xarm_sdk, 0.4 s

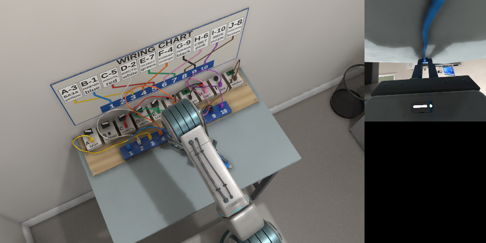R 379 -123 17, -57 -59 -57, 72 -70 -1, 14. Base. Camera 41 237 1358, 39 -20 -90, -44 -90 1
arm.set_servo_cartesian([379.5, -122.5, 17.3, -179.5, 55.2, 46.3])
arm.set_gripper_position(106)
base.move(0.0, 0.0, 0.0)

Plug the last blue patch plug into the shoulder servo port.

arm.set_servo_cartesian([379.4, -122.5, 40.3, -179.2, 54.8, 47.1])
arm.set_gripper_position(0)
